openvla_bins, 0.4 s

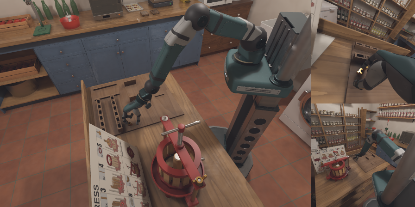R -130 102 947, 1 88 47, -99 -4 9, 29, tips 15 17 124, 15 77 126, 7 44 74. Base. Camera 774, -5 -70 -71

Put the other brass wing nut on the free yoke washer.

117 130 134 142 118 116 53 128 133 128 128 123 128 128 128 128 128 128 128
